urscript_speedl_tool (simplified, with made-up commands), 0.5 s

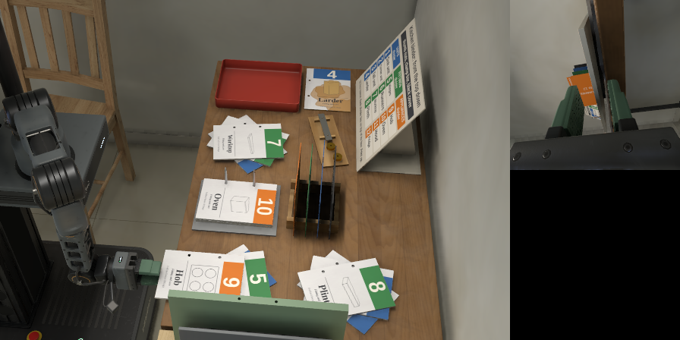R -249 1449 1012, 100 0 -9, 0 100 0, 32. Base. Camera 1464, 0 73 69, 100 0 0

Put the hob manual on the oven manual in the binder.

speedl(in_tool([0.000, 0.001, 0.022, 0.01, 0.00, 0.00]), a=5)
rq_move(255)
set_base([0.000, 0.000, 0.000])
